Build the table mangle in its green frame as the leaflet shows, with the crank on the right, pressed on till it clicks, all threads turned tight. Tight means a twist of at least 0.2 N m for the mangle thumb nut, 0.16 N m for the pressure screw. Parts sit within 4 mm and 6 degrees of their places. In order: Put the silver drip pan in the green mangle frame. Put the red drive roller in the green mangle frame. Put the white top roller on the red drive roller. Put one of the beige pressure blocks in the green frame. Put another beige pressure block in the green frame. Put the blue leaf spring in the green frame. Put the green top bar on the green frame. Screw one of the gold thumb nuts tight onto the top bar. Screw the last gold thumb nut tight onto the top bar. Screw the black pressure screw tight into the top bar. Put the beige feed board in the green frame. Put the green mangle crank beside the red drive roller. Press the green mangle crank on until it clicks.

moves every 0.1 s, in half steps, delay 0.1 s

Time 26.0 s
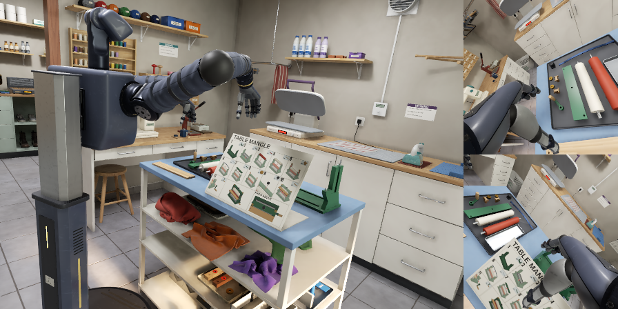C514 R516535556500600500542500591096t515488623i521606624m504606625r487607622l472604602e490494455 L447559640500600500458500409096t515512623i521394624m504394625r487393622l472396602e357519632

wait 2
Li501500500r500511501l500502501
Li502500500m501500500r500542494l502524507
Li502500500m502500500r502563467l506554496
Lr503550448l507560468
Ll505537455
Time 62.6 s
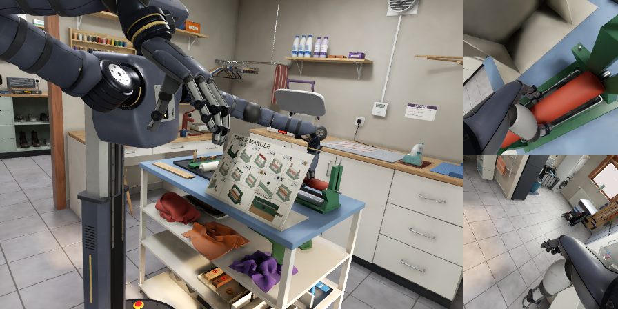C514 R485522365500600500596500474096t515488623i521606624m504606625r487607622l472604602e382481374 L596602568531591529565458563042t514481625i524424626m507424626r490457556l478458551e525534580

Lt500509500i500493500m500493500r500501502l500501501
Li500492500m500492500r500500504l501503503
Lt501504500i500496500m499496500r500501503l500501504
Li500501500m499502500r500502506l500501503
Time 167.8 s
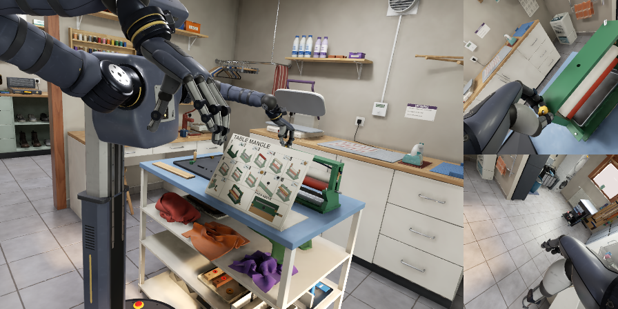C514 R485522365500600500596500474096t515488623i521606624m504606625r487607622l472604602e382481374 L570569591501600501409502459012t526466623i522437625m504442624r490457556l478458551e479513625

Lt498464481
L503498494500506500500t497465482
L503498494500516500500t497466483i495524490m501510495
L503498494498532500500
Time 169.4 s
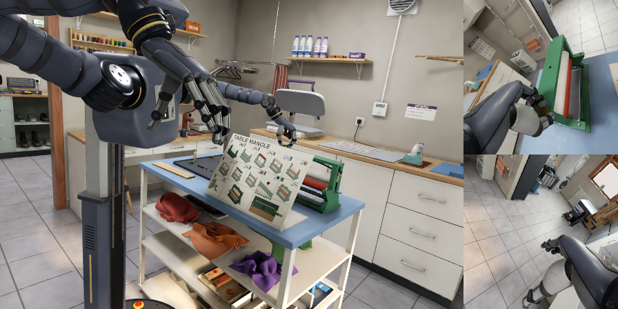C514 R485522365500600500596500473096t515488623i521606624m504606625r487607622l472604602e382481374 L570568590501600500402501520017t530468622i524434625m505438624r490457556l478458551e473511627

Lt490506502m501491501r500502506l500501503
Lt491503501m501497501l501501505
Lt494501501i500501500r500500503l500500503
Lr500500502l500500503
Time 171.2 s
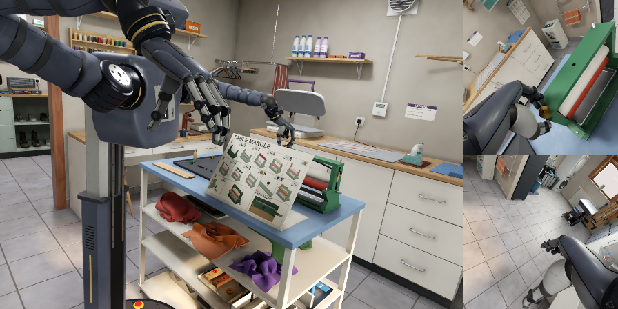C514 R485522365500600500596500474096t515488623i521606624m504606625r487607622l472604602e382481374 L570568591502600500406502467031t515476625i524430625m506430625r490460566l479461560e477512626

Lt500494500i500505500m500505500
Lt500499500m500502500
Lt501482494i498510496m500506496r500499499l500500499
Lt504466485i497519493m499515492r500500497l501500497
Lt505461481i496522491m499517491
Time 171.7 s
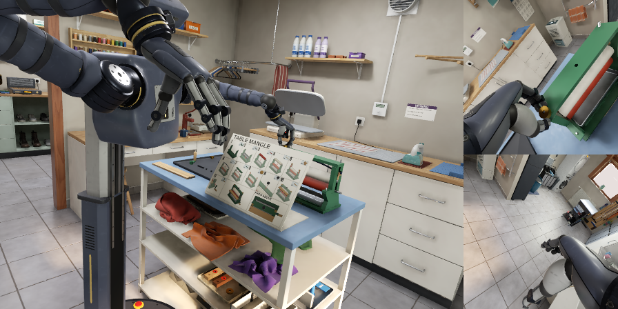C514 R485522365500600500596500473096t515488623i521606624m504606625r487607622l472604602e382481374 L570568591502600500407502464019t515471625i524436626m506438625r490460565l479461559e478513626

Lt505470487i497519493m499512495r500500497l501499497
R500500500 L500498500500504500500i496520493r500500497l501500497
L500498500500514500500t508472488l500500498
L502500500500528500500i496521492m500509496r500500497l500500498
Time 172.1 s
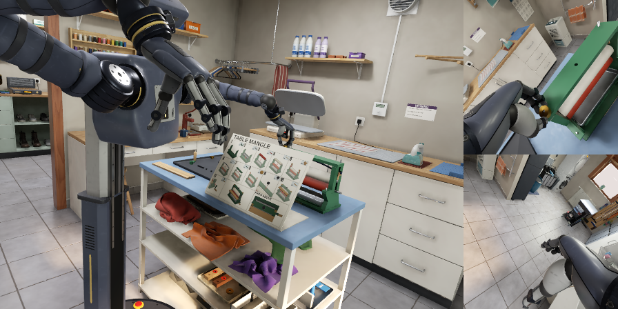C514 R485522365500600500596500474096t515488623i521606624m504606625r487607622l472604602e382481374 L570569591502600500406502466012t512467623i525436626m505442623r491460561l479460556e477513626

L502500500500542500500t507474489i497521492m501508496l500500498
L502500498500550500500t506475490i497520493m501506498r499499497l500499498
L502500496500554500500t504472488i495521492m500505497l500499498
L503500494500548500500t502470487i495522491
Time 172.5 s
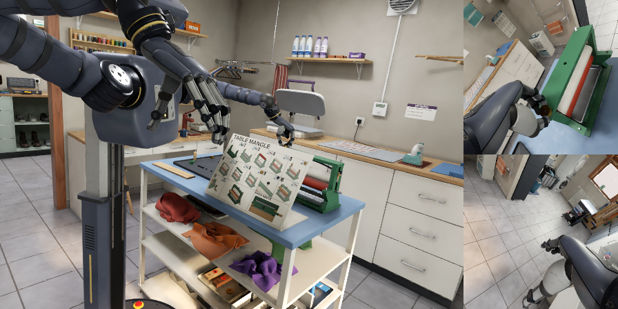C514 R485521365500600500596500474096t515488623i521606624m504606625r487607622l472604602e382481374 L570569592502600500400502493012t517468624i525436626m506445623r490460558l479460553e474511627

L503500494500536500500t501469486i496524491m500504498r500499499l500499499
L503500494500522500500
Lt498469486i498524490m500502499r500498499l500499499
Lt497470486m500500499
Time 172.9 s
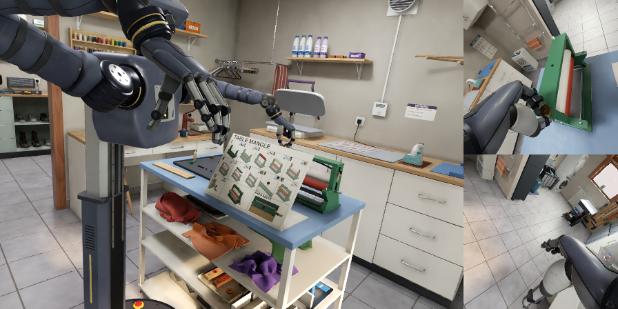C514 R485522365500600500596500474096t515488623i521606624m504606625r487607622l472604602e382481374 L570568592502600500402502520011t521468624i522435626m506447622r490459557l478459552e473510627

Lt496471487i499523491m500499500
hold
Lt497485495i499512496
Lt501500500i497500500m500501500
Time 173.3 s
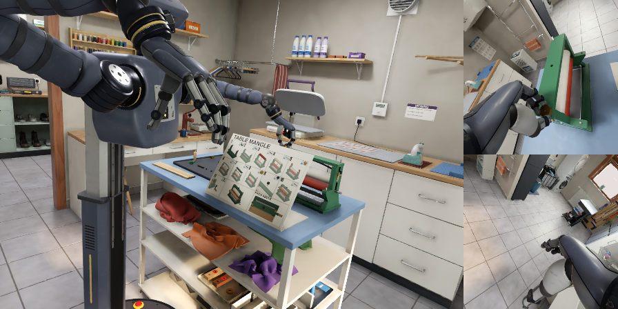C514 R485521365500600500596500474096t515488623i521606624m504606625r487607622l472604602e382481374 L570568592502600500402502520012t519468624i525435626m505446622r490457556l478458551e473510627

Lt502501500i498499500m500499500
L501500494t501502500i499497500m500497500
Lt500502500i499496500m500495500
Lt499504500i499496500m500490502r500501502l500501501
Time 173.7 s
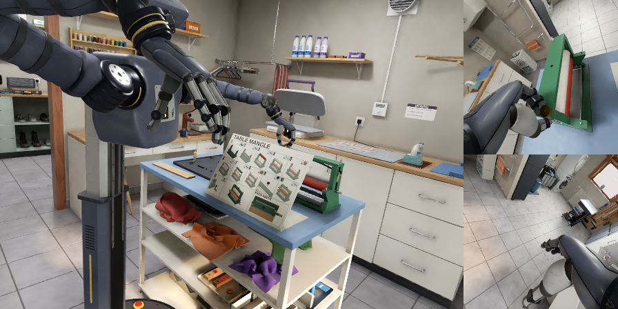C514 R485522365500600500596500473096t515488623i521606624m504606625r487607622l472604602e382481374 L571569592502600500402502521016t520471624i522433626m505447622r490457556l478458551e473511627

Lt497504500i501499500m501487503r500503503l501503503
Lt496502500i502502499m501488502r500502506l501502505
Lm501495501r500501504
Ll500500502
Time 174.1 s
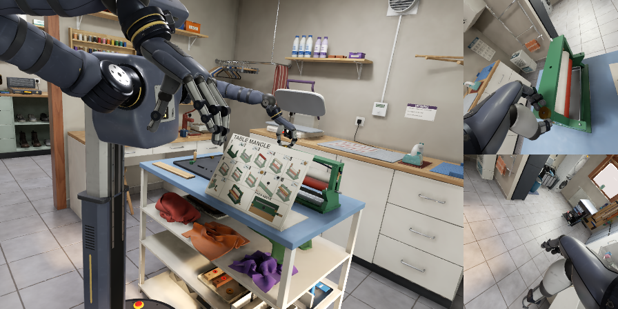C514 R485522364500600500596500473096t515488623i521606624m504606625r487607622l472604602e382481374 L571568591502600500402502521028t518475624i523431626m506433624r490460560l479461554e473511627

Lt499500500r500500502l500500502
Lr500500502
Lr500500502
L500500500500494500500r500500502l500500502
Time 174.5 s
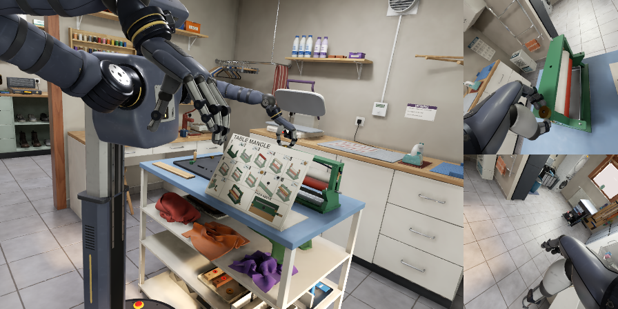C514 R485522365500600500596500473096t515488623i521606624m504606625r487607622l472604602e382481374 L571568591502600500402502521028t516475624i523432625m506432625r490460563l478461557e473511627

L498500500500484500500r500500502
L498500500500466500500r500500502
L498500500500442500500l501500501
L498500498500426500500
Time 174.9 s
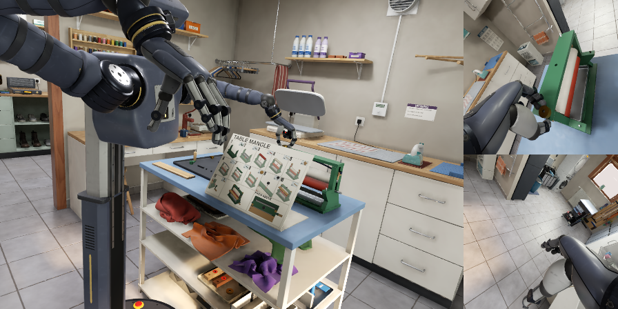C514 R485522365500600500596500474096t515488623i521606624m504606625r487607622l472604602e382481374 L570569591501600500400501502028t516475624i523432625m506432625r490460566l478461559e473511627

L498498498500422500500
L500498498500434500500
L500500498502454500500
L500500500502474500500t499492500i500504500m500507500
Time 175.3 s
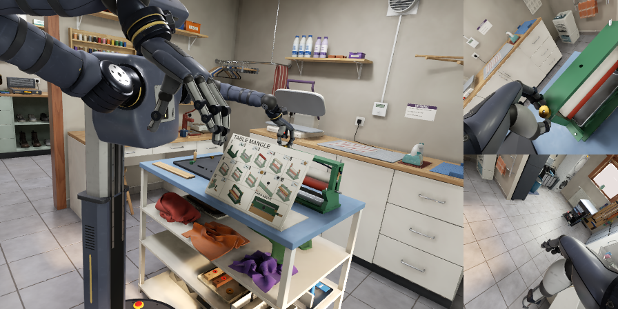C514 R485522365500600500596500474096t515488623i521606624m504606625r487607622l472604602e382481374 L570568591502600500412501452028t516475624i523432625m506432625r490460566l479461560e479513625

Lt499491500m500509500
Lt500496500i500504500m500504500
L500500500500500500500t500499500i500501500m500501501
L500500500t501483494i499509497m499506497r500500499l500500499
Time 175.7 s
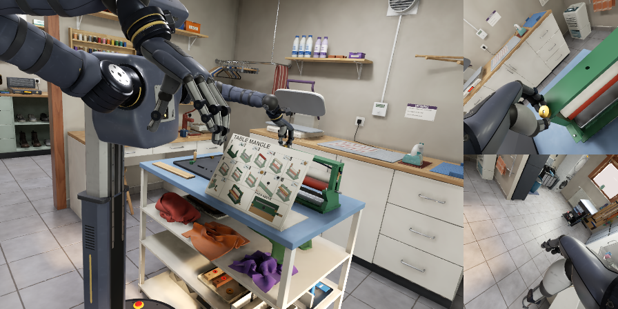C514 R485522365500600500596500474096t515488623i521606624m504606625r487607622l472604602e382481374 L570568591502600501416502446019t515471625i524434626m506438625r490460566l479461560e482515624

Lt504466485i498517494m499515493r500500497l500500497
Lt506456476i497523491m499519489
Lm499517491r500500497l501500497
L502498500500506500500i496524490r500500497
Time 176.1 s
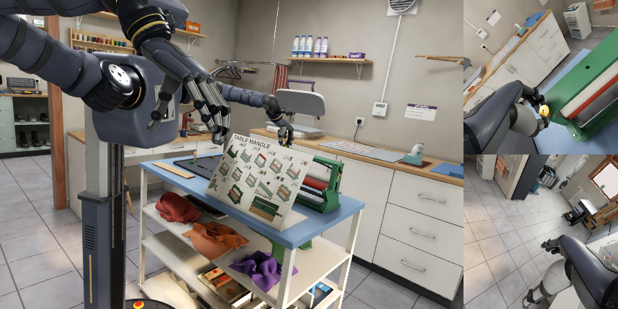C514 R485522365500600500596500474096t515488623i521606624m504606625r487607622l472604602e382481374 L569569591501600501416502446014t516468624i525436625m507441624r490460563l479461557e482515624

L502498500500514500500r500500497l501499498
L506498501500528500500t504460478i494527489m502502500r500500497l500500498
L508498501500544500500t503463481i494526490m502494505r500500497l500500498
L508500501500554500500t502465482m502491506l500500498
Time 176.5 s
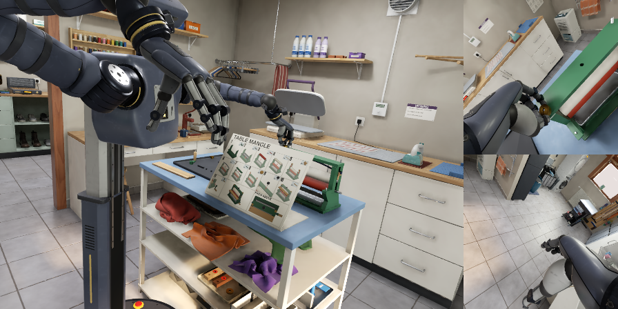C514 R485522365500600500596500474096t515488623i521606624m504606625r487607622l472604602e382481374 L569569591501600501409501458007t518466623i520433626m505455617r490460560l479460554e480514625

L508500499498556500500t499468485i500523492m501489507r500499498l500499498
L508500497498558500500t496473487i497520493m501486507
L509500495498558500500t495477490i498518494m501484508r499499498l500499499
L509500493498550498500t496481492i500516495m501482508r499499499l500499499
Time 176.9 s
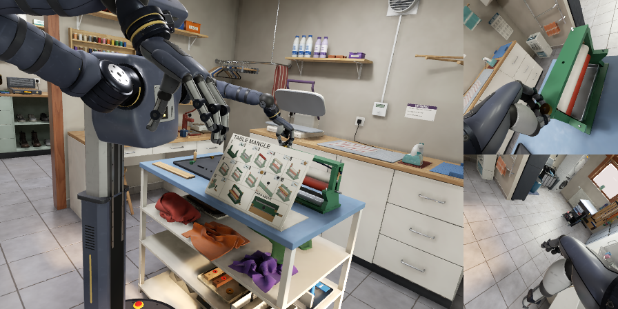C514 R485521365500600500596500474096t515488623i521606624m504606625r487607622l472604602e382481374 L569568593501600501400501497006t514462622i523432626m506450620r491459558l479460552e474511627

L507500489498538498500t503487495i499519494m500504497
L500500486500524500500t508486494i498515495m499512493r500498499l500499499
L496498483t509481491i498516495m499514493
Lt509480491i498515495
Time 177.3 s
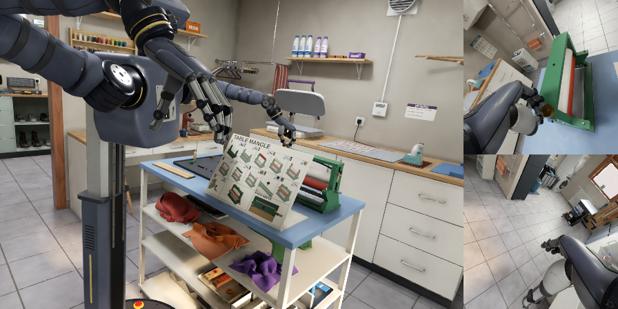C514 R486521365500600500596500474096t515488623i521606624m504606625r487607622l472604602e382481374 L571569593502600500402502520000t509456619i523438625m506445622r490458556l478458551e473510627

Lt509480490i498517494m500510495
Lt508483492m500511495
Lt506488494i499513495m499510495r500500501l500500501
Lt505502501i500504499m499502499r500502503l500500503
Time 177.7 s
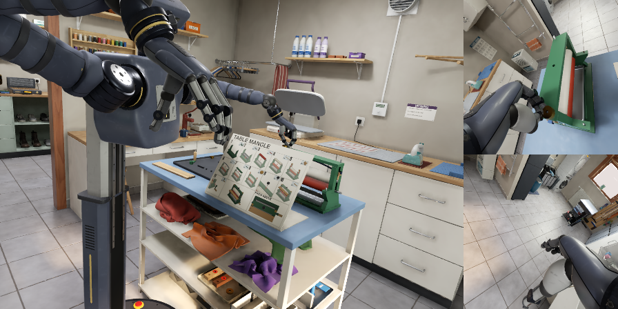C514 R486522365500600500596500473096t515488623i521606624m504606625r487607622l472604602e382481374 L572569593502600500402502520000t512450618i522441624m507443624r490457556l478458551e473510627

Lt504518505i502494500m500492501r500502505l501502506
Lt503524506i502491501m500489502r500502508l501503507
L488498486t505528507i502491501l500501503
Lt507531507i500495501r500500504l500500502
